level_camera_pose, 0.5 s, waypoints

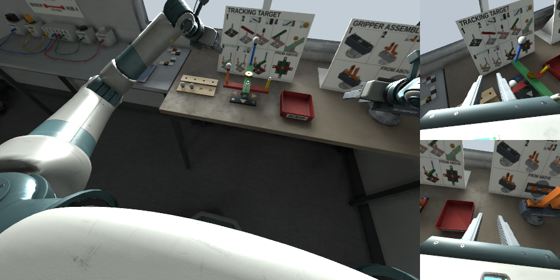R 537 410 450, 20 71 68, 96 0 -29, 44. L 23 360 699, 43 66 62, 82 0 -57, 39. Base. Camera 567, 0 84 54, 100 0 0
R634602362520571568596500471044 L506590425543566562582500443039 B500500500

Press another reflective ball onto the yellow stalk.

L472624415530566568592500460039
